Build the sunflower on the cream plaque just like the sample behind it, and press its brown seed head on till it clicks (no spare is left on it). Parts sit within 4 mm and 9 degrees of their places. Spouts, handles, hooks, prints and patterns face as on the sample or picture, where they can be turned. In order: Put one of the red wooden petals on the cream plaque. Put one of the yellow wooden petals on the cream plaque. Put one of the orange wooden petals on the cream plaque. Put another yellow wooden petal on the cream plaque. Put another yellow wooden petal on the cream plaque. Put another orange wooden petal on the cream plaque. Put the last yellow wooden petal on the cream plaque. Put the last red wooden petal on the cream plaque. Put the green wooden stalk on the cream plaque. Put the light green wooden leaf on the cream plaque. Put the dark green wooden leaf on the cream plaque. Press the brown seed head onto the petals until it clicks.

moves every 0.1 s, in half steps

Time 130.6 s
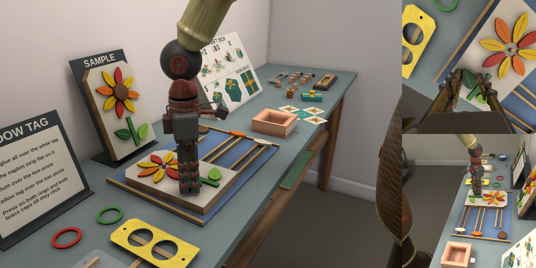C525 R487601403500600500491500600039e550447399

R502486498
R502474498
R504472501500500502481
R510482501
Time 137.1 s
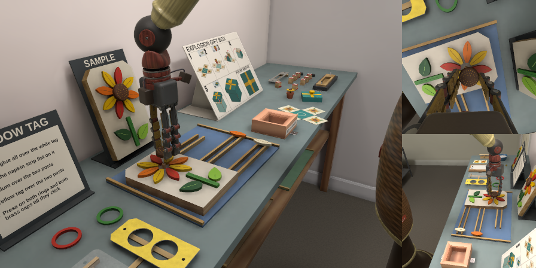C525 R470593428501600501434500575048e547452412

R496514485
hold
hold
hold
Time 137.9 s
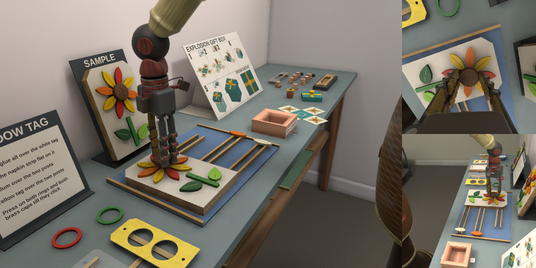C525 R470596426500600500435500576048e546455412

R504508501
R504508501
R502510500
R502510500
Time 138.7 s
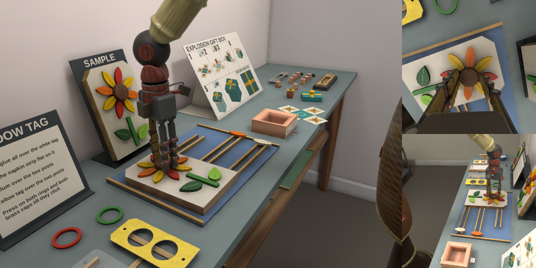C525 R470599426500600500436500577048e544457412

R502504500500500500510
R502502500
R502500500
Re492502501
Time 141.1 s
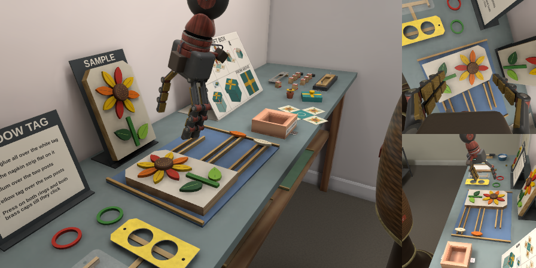C525 R480570419470595506439476576111e569424405

hold
R504496501
hold
hold
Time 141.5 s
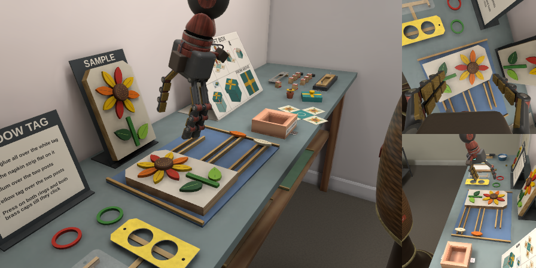C525 R481570419470595506439476576111e569424405

hold
hold
hold
hold
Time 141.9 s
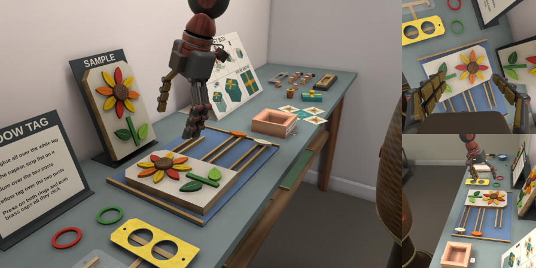C525 R481570419470595506439476576111e569424405

done
